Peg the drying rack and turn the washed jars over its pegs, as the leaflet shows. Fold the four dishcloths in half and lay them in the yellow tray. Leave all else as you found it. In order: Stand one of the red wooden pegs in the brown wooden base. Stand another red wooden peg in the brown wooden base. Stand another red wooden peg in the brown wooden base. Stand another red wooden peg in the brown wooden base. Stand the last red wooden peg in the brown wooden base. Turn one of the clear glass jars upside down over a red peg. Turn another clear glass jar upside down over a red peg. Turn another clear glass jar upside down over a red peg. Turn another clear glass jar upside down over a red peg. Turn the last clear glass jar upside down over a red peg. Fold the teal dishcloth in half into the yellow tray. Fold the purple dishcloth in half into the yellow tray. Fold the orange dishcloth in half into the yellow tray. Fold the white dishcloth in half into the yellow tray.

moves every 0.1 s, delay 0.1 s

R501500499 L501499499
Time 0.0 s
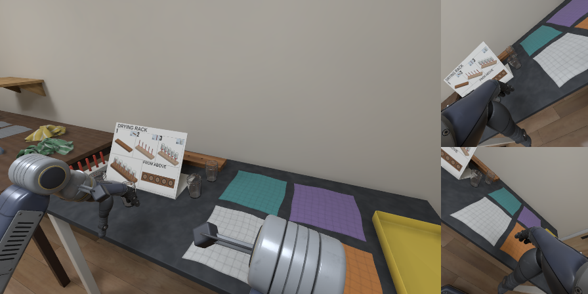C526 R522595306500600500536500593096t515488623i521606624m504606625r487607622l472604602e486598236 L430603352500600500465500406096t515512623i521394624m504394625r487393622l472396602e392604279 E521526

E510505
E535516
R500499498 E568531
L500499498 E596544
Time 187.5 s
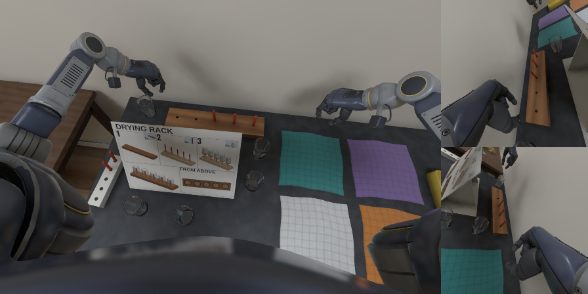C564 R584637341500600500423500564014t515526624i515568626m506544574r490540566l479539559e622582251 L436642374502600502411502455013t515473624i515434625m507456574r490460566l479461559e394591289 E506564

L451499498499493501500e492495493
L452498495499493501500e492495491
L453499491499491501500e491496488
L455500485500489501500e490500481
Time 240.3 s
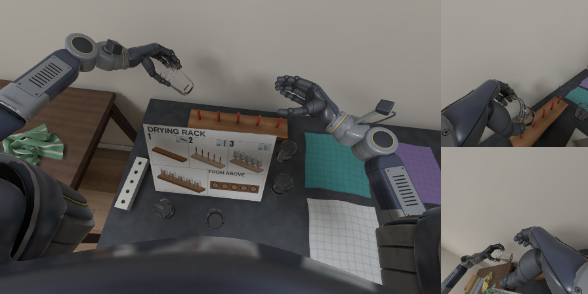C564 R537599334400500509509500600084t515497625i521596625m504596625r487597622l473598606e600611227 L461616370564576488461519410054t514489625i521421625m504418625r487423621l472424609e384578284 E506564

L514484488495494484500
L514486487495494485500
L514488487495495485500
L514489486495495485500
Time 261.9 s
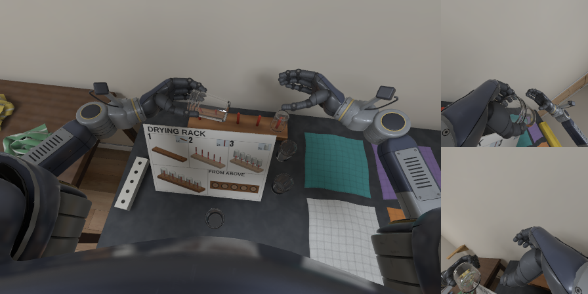C564 R540600338402520506504491599078t515501625i521593626m504593625r488594622l473595607e606607234 L485599330597510480479504402054t515489624i521421625m503419625r488425621l472418609e384595252 E506564

R494498490496502510500 L520497509496492494500
R495498491497502509500 L530496513e511513529
R497499495497502507500 L529497511e509508531
R498499497498501505500 L521498506
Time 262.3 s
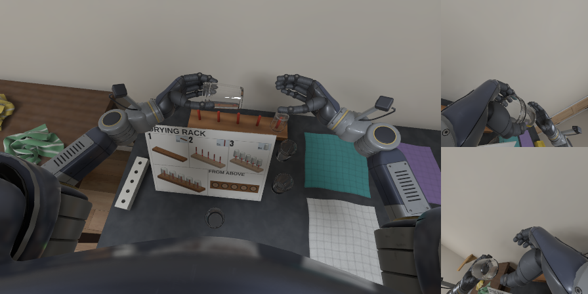C564 R538599335401505509509497600078t515501625i521593626m504593625r488594622l473595607e601611229 L494598336600500491491500400054t515489624i521421625m503419625r488425621l472418609e390602257 E506564

R498499496 L511499502
hold
R499499497500500500500
hold
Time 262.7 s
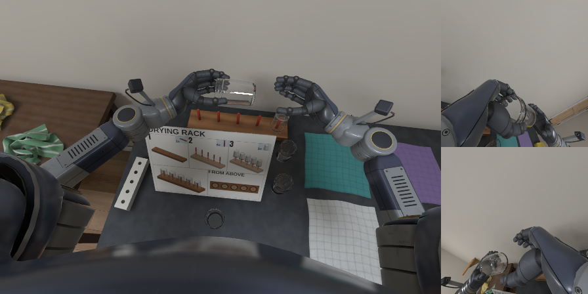C564 R537599334400500510510500600078t515501625i521593626m504593625r488594622l473595607e599612226 L500597337600500491491500400054t515489624i521421625m503419625r488425621l472418609e391603262 E506564

hold
R500500500
R498500500
R494499499
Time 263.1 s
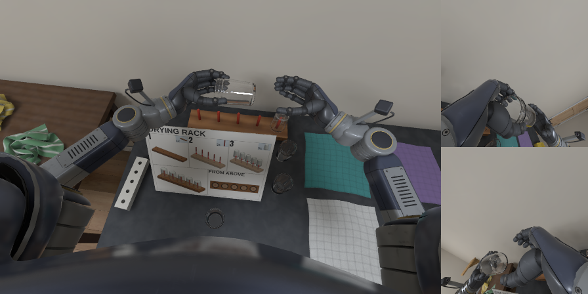C564 R537599334400500510510500600078t515501625i521593626m504593625r488594622l473595607e599612227 L500597337600500491491500400054t515489624i521421625m503419625r488425621l472418609e391603262 E506564

R489498499
R485498500500499500500
R481498500
R479498500
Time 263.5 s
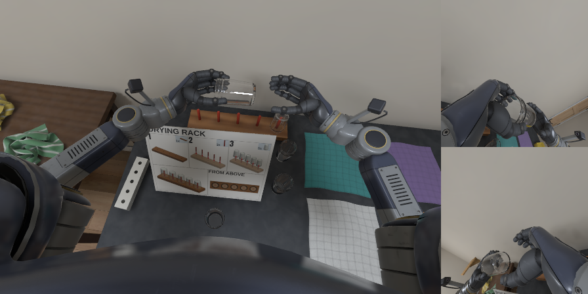C564 R533598334400500509509500600078t515501625i521593626m504593625r488594622l473595607e599612229 L500597337600500491491500400054t515489624i521421625m503419625r488425621l472418609e391603262 E506564

R478498501e504499511
R477498501
R478499500
R481499500
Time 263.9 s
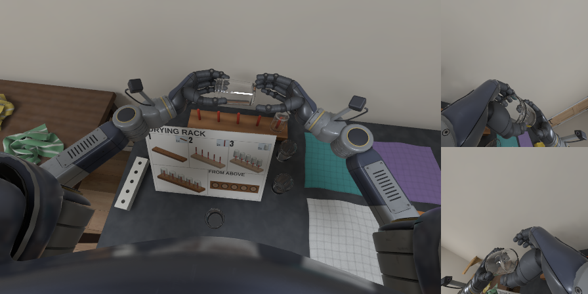C564 R523598335400500509509500600078t515501625i521593626m504593625r488594622l473595607e601612233 L500597337600500491491500400054t515489624i521421625m503419625r488425621l472418609e391603262 E506564

R484499500
R488500500
R492500499
hold
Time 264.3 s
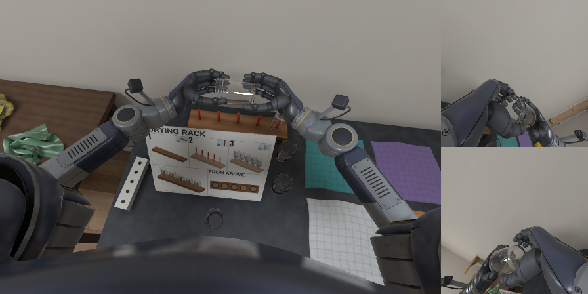C564 R516598336400500509509500600078t515501625i521593626m504593625r488594622l473595607e601612237 L500597337600500491491500400054t515489624i521421625m503419625r488425621l472418609e391603262 E506564

hold
hold
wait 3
R501500499
hold
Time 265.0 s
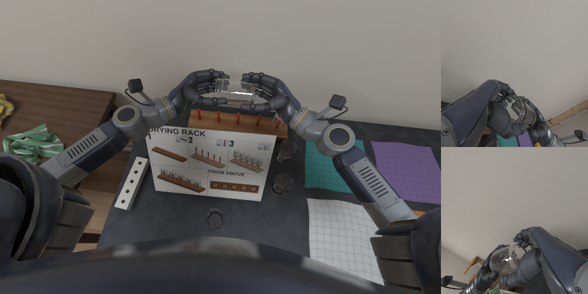C564 R515598336400500509509500600078t515501625i521593626m504593625r488594622l473595607e601612238 L500597337600500491491500400054t515489624i521421625m503419625r488425621l472418609e391603262 E506564

hold
hold
Rt500504500i500497500m500495500r500496500l500488503
hold
Rt500504500i500497500m500495500r500496500l500490502
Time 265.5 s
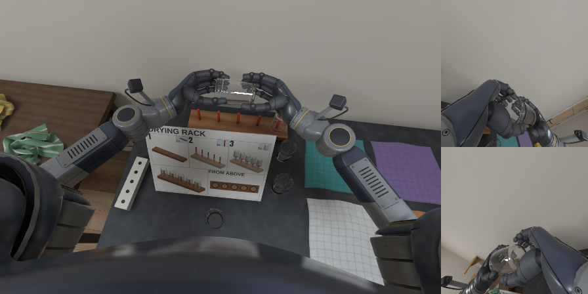C564 R515598336400500509509500600074t515503625i521592626m504591626r488591622l472588609e601612238 L500597337600500491491500400054t515489624i521421625m503419625r488425621l472418609e391603262 E506564

Rt500504500i500497500m500495500r500496500l500495500
Rt500504500i500497500m500495500r500495500l500496500
Rt500504500i500497500m500495500r500495500l500497500
Rt500504500i500497500m500495500r500495500l500496500
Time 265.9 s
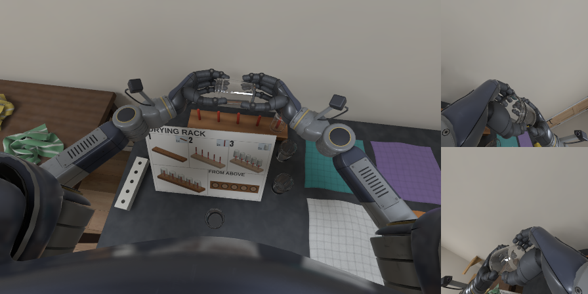C564 R515598336400500509509500600064t515507625i521588626m504584626r488586622l472580609e601612238 L500597337600500491491500400054t515489624i521421625m503419625r488425621l472418609e391603262 E506564

Rt500504500i500497500m500495500r500495500l500496500
Rt500504500i500497500m500495500r500495500l500496500
Rt499504500i500496500m500495500r500495500l500496500
Rt499499500i500496500m500499500r500495500l500496500
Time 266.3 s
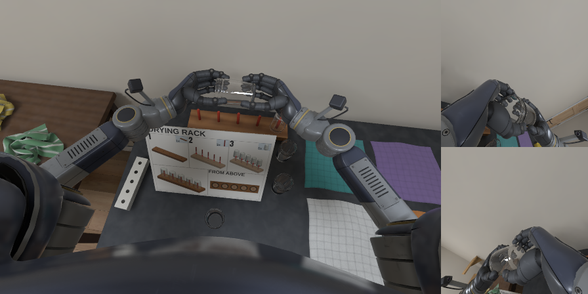C564 R515598336400500509509500600056t515511625i521584626m504579626r488580622l472575609e601612238 L500597337600500491491500400054t515489624i521421625m503419625r488425621l472418609e391603262 E506564

Ri500496500r500495500l500495500
Ri500496500r500495500l500495500
Ri500495500r500495500l500495500
Ri500495500r500495500l500495500 Lt500479497i499511498m501507498r501504499l500501500
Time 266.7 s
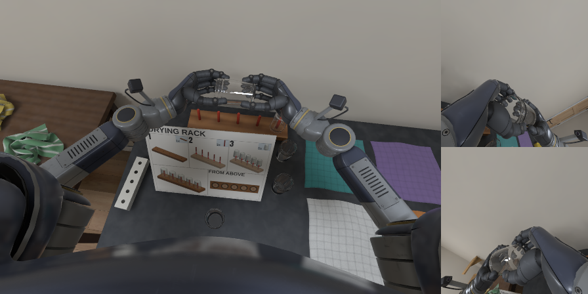C564 R515598336400500509509500600055t515509625i521579626m504579626r488573622l472569609e601612238 L500597337600500491491500400054t515489624i521421625m503419625r488425621l472418609e391603262 E506564

Ri500498500r500495500l500494500
Rt501509499i500496499m500497499r500502500l500508500
Rt501518499i500493499m500495499
Rt501523497i500490498m500494499
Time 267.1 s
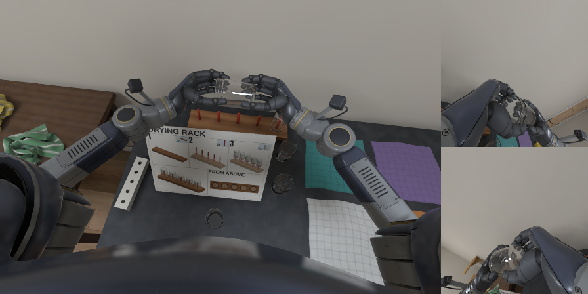C564 R515598336400500509509500600052t515511624i521577626m504578625r488571622l472569610e601612238 L500597337600500491491500400054t515490624i521422625m504419625r488425621l472419609e391603262 E506564

Rt501521497i500489498r500499499
Rt501522497i500486498m500491498r500497499l500498500
Rm500490498
Ri499486498
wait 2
Lt500489500i499505500m500503500r500501500
Lt499500500i500501500m500501500r500501500
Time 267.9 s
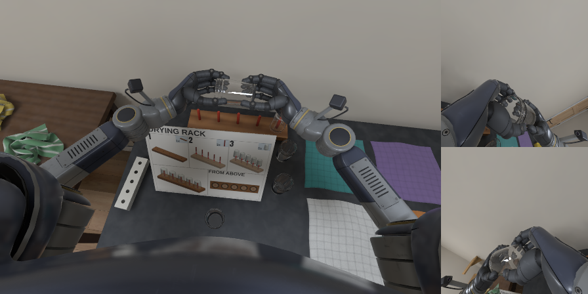C564 R515598336400500509509500600050t515512625i521576626m503577626r488571621l472572610e601612238 L500597337600500491491500400057t514492624i521421625m504419625r488425621l472418609e391603262 E506564

Lt500501500i500499500m500499500r500499500l500498500
Lt500502500i500497500m500497500r500497500l500497500
Lt500503500i500496500m500496500r500496500l500495500
Lt500507500i500490500m500492500r500489501l500491499
Lt501513500i500483500m500485500r500478500l500486496
Lt501510500r500482500
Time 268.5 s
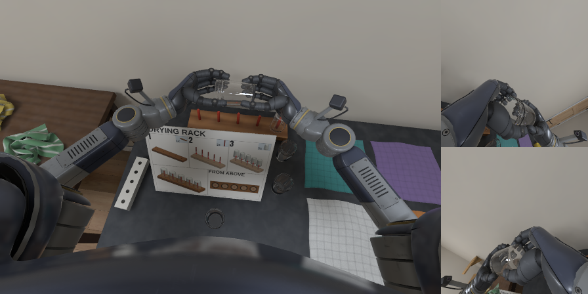C564 R515598336400500509509500600050t515512625i521576626m503577625r488571621l472572610e601612238 L500597337600500491491500400065t514495625i521416625m504414625r488419621l472411609e391603262 E506564

hold
hold
hold
hold
R506499498 L491500499
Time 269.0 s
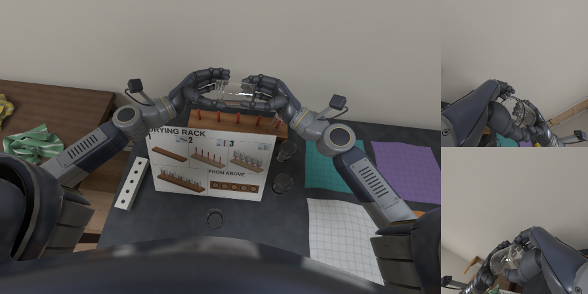C564 R515598336400500509509500600050t515512625i521576626m503577626r488571621l472572610e601612238 L500597337600500491491500400089t515505624i521402625m504401625r488401621l472401605e391603262 E506564

R513500497 L481500500
R521500499 L471500499
R525501502500499499500 L465501497501501501500
R519501504502498496500e506495503 L472503493503505504500
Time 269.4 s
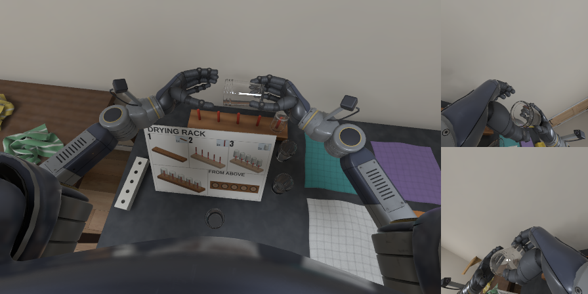C564 R522598336400500509509500600050t515512625i521576626m503577625r488571621l472572610e600613234 L490597337600500491491500400089t515505624i521402625m504401625r488401621l472401605e390603256 E506564

R511500506504498492500e512491510 L484504489505509507500
R507500507504498489500 L492505486506511509500
R506500506504497489500 L494506483506513510500e488483505
R506501506505497489500 L495507480507513510500e489483506
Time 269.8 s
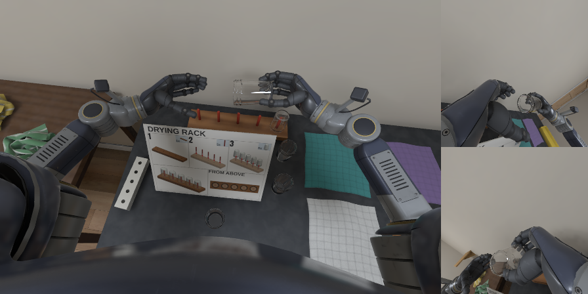C564 R527599339401513506505494600050t515512625i521576626m503577625r488571621l472572610e605609237 L483600332597513478477506403089t515505624i521402625m504401625r488401621l472401605e386598252 E506564

R506501508505497489500 L495506479507513510500
R506500508505497489500 L495506478507513510500
R506501508505498489500 L495506479507512510500
R505502509505498489500 L496507479507512510500
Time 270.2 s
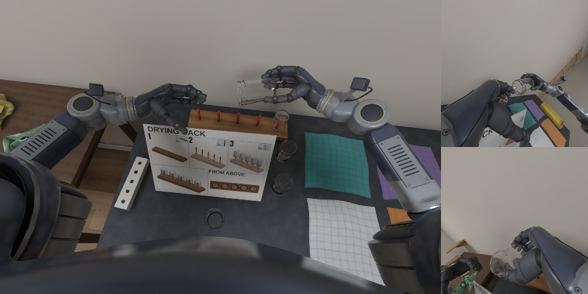C564 R530601342405530502498486599050t515512625i521576626m503577626r488571621l472572610e609604244 L480604322588530462458510410089t515505624i521402625m504401625r488401621l472401605e382591254 E506564

R505501509504497489500 L496507479507513510500
R506501509504497489500 L496507479507513510500
R506502509505497489500 L496506479507513510500e493482509
R505502509505498489500 L497506479507513510500
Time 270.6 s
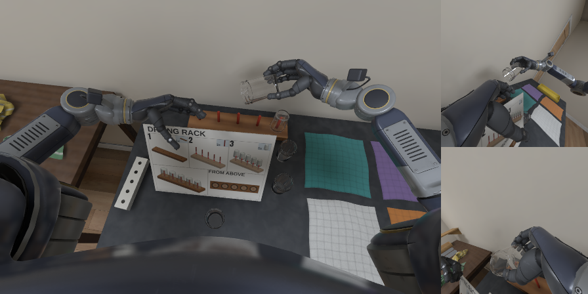C564 R532602347411546501491480598050t515512625i521576626m503577626r488571621l472572610e613599250 L478608313573548451439511421089t515505624i521402625m504401625r488401621l472401605e379586255 E506564

R505501508505498489500 L497507479507512510500
R505502507505497489500e507483514 L498508479507512510500
R504502507504497489500e506483514 L499508480507513510500
R504503507504497489500e504486514 L501508480506513510500
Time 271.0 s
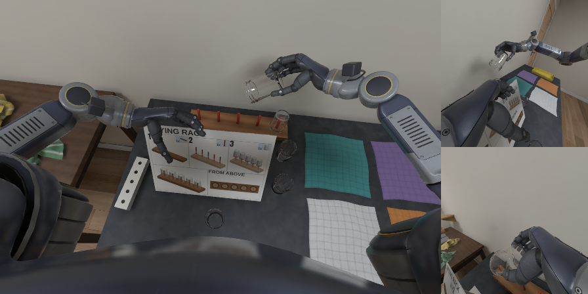C564 R535604351420560501483475595050t515512625i521576626m503577626r488571621l472572610e616593256 L476612304554563444424508435089t515505624i521402625m504401625r488401621l472401605e377578258 E506564

R503503507505497489500e503488513 L502509481507512510500
R503503507505498488500 L503510482508512509500
R503503507505498488500 L503510481508513507500
R502504506505497489500 L504511481509513504500
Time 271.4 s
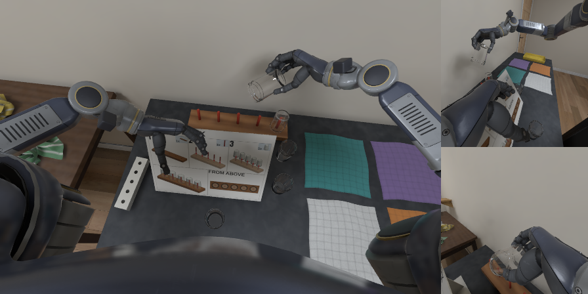C564 R537607355432574503474473593050t515512625i521576626m503577626r488571621l472572610e617586262 L476617296533576444412502452089t515505624i521402625m504401625r488401621l472401605e376572264 E506564

R502505505504497489500 L505511481510514501500e502499510
R502506506503496489500 L506512481510514500500e503502510
R502508508502495489500 L506513483510513500500
R501509509502495489500 L508513483511514499500
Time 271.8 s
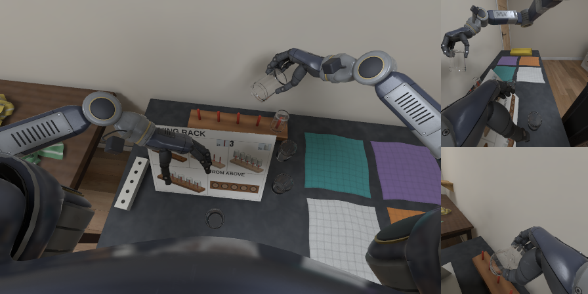C564 R538610358446584503464473589050t515512625i521576626m503577626r488571621l472572610e618581267 L478623288520584450404506472089t515505624i521402625m504401625r488401621l472401605e377572269 E506564

R501511508501495489500 L508513483511514500500
R501512507501495489500 L509513484511514500500
R500512507501495489500 L510514484510514499500
R499513506501494488500e494488518 L510514484510514499500
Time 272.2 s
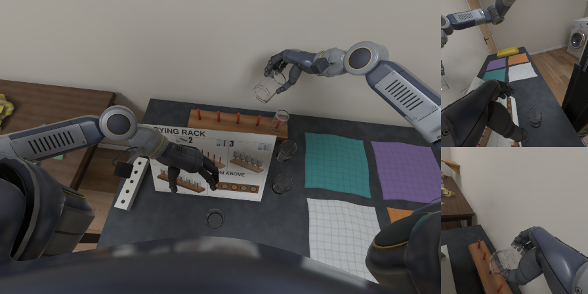C564 R539616362460592501453479586050t515512625i521576626m503577626r488571621l472572610e616577274 L482629282510592462401509495089t515505624i521402625m504401625r488401621l472401605e379575274 E506564

R498514505501494489500t500523496m502492498r500500501e493488518 L510514484511513500500
R497514505501495489500e492490517 L510515484511513500500
R497514505501495489500 L510515484510514499500
R498514504501495489500r500497499 L510514484510514499500e514506522
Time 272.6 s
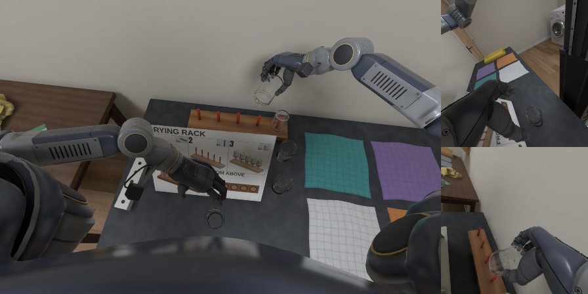C564 R539623365477597499443487581050t514512625i521576626m505578626r488572622l472572610e613573281 L486637276504597475402508518089t515505624i521402625m504401625r488401621l472401605e383578282 E506564

R498513503501494488500 L510514485511513500500
R498512502501494488500 L509513487511513500500
R497513502501495490500 L507513488510514499500
R498520503501497493500 L506516488509513499500
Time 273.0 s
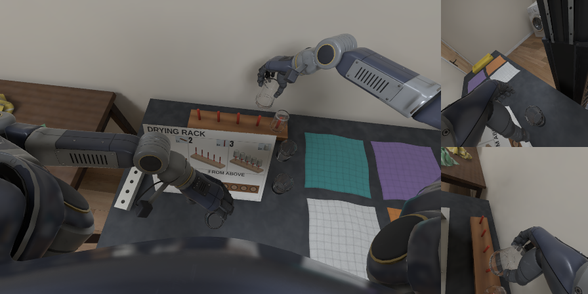C564 R538630367494600499434497575050t514512625i521576626m505578626r487571622l472572610e609570288 L490643271500600491408504539089t515505624i521402625m504401625r488401621l472401605e390581292 E506564

R498527502500498495500t502523496r500499500e490508508 L506520488508510500500
R499529501e491510506 L505529490505505500500
R499528500 L504535493
R500522499501500500500 L502531496
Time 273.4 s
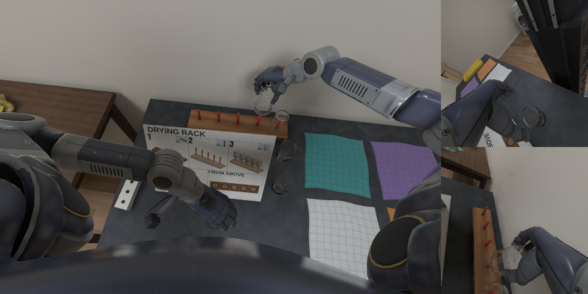C564 R538642368500600499432501573050t515512624i521576626m505578626r487571622l472572610e605572292 L493654267500600500414500551089t515505624i521402625m504401625r488401621l472401605e397587295 E506564

R499515499 L501522498
R500507499 L500511498
hold
L500500499
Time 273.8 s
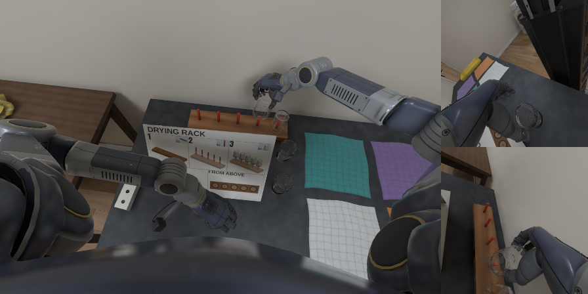C564 R538648369500600500432501573050t515512624i521576626m505578626r487571622l472572610e603577291 L493662266500600500414500550089t515505624i521402625m504401625r488401621l472401605e398592294 E506564

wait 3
R499498499
R499497499
hold
Rt503523496i498487497m500491498r501498500
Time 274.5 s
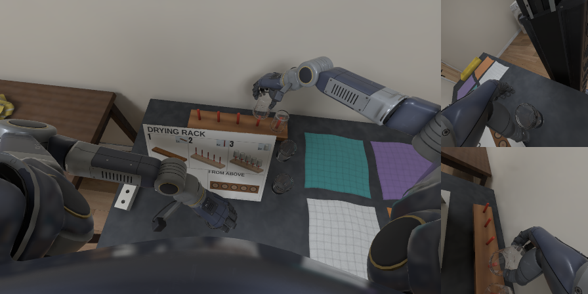C564 R538648369500600500432500573050t515512624i521576626m505578626r487571622l472572610e603577291 L493663266500600500414500550089t515505624i521402625m504401625r488401621l472401605e398592294 E506564

hold
hold
R499503499 L500501499
R499508499 L500504499
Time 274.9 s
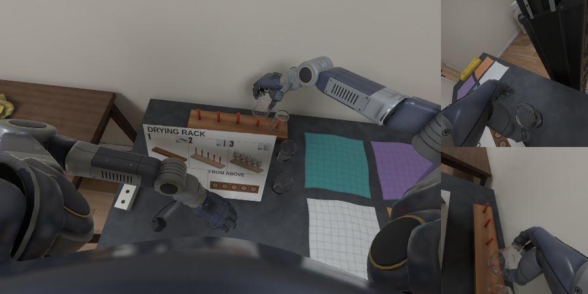C564 R538648369500600500432500573050t517512624i520576625m504577626r488570622l472572610e603577291 L493663267500600500414500550089t515505624i521402625m504401625r488401621l472401605e398592294 E506564

R500512498t499523496i500487498 L500506499
R501515499 L499507499
R500519499e494510501 L499509498
R500521498e493510502 L500510499
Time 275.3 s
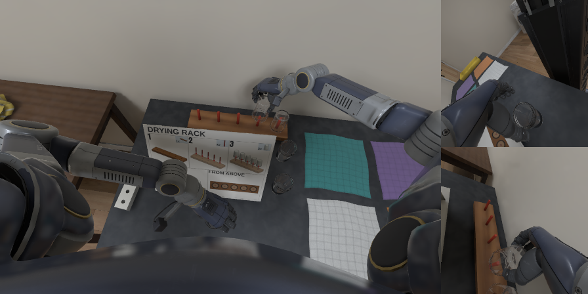C564 R538654369500600500432500573050t516512624i521576625m504577626r488570622l472572610e602580291 L493666267500600500414500550089t515505624i521402625m504401625r488401621l472401605e399592294 E506564

R500521499 L500510499
R500521499 L500510498
R500519499 L500510498
R500517499 L500510499
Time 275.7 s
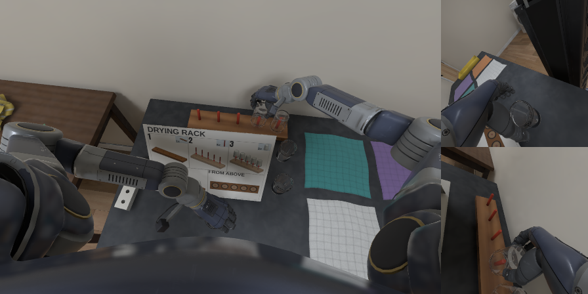C564 R538664369500600500432500573050t516512624i521576625m504577626r488570622l472572610e599586291 L493670266500600500414500550089t515505624i521402625m504401625r488401621l472401605e400594294 E506564

R500513499 L500511499
R500509499 L500511499
R500506499 L500510499
R500504498 L499510499
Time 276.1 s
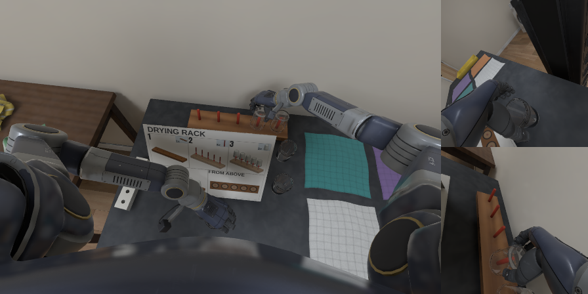C564 R538670369500600500432500573050t516512624i521576625m504577626r488570622l472572610e597590290 L493675267500600500414500550089t515505624i521402625m504401625r488401621l472401605e401595294 E506564

R499503498 L500509499
R500502499t499522496 L500508499
R500501499 L500506498
R500501499 L500504499
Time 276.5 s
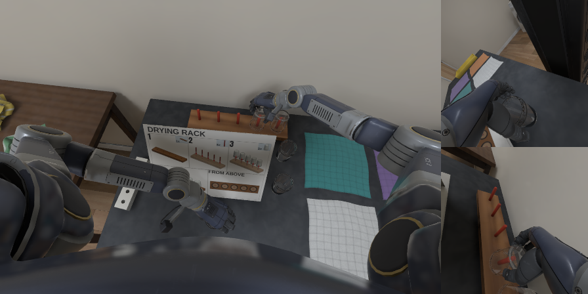C564 R538672369500600500432500573050t515512624i521576625m504577626r488570622l472572610e596591290 L493679267500600500414500550089t515505624i521402625m504401625r488401621l472401605e402597294 E506564

L500502499
hold
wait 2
Rt500512499i500494499m500496499r500499500 Lt500495500i500505500m500505500r500505500l500504502
Rt500501500i500499500m500499500r500499500
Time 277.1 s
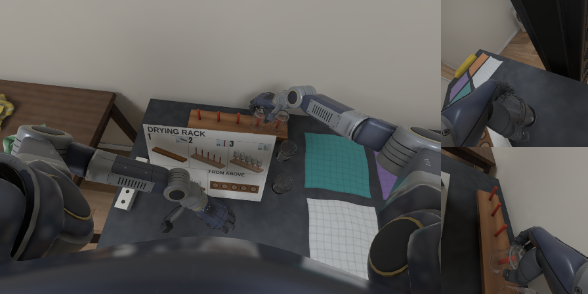C564 R538672369500600500432500573050t515512624i521576625m504577626r488570622l472572610e595592290 L493680267500600500414500550088t515505625i521402625m504402625r488401621l472401605e403597294 E506564

Rt500499500i500502500m500502500r500502500l500502500 Li500504500m500505500r500505500l500504502
Rt500498500i500503500m500503500r500503500l500503500 Lt500496500i500504500m500505500r500505500l500504502
Rt500497500i500504500m500504500r500505500l500505500 Lt500496500i500505500m500505500r500505500l500504502
Rt500493500i500509500m500508500r500512500l500512500 Lt500496500m500505500r500505500l500504501
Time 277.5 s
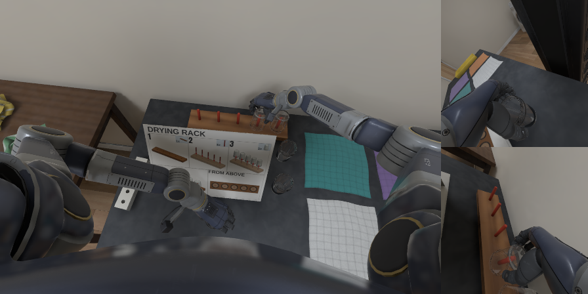C564 R538672369500600500432500573056t515509624i521579626m504580626r488573622l472574610e595592290 L493680267500600500414500550075t515499625i521409625m504409625r488409621l472407608e403597294 E506564

Rt500491500i500512500m500511500r500519499l501516499 Lt500496500i500504500m500505500r500505500l501504501
Rt500495500r500515499 Lt500496500i500505500m500505500r500505500l500504500
Lt500496500m500505500r500505500l500501499
Rt500501500l500503499 Lt500496500i500505500m500505500r500505500l499499499
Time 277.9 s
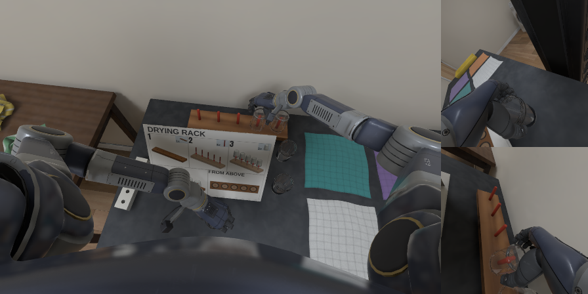C564 R538672369500600500432500573075t515501624i521591626m504591626r488591621l473591609e595592290 L493680267500600500414500550064t515494625i521415625m504415625r488415621l473416611e403597294 E506564

Lt500496500i500505500m500505500r500505500l499497498
Lt500496500i500505500m500501500r499505500l499497498
Lt499501500i500505500m500499500r499505500l499496498
Li500505500r500505500l499492498
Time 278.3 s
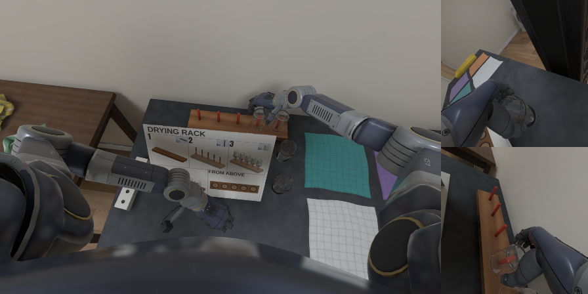C564 R538672369500600500432500573074t515502624i521591626m504591626r488592621l472593608e595592290 L493680267500600500414500550057t516491625i521420625m504418625r487421621l473418611e403597294 E506564

Lt500495500i500502500m500502500r500502500
Lt501485499i500504499m500504499
Lt501478498i500508499m500506499
Lt501479497i500510498r500503500
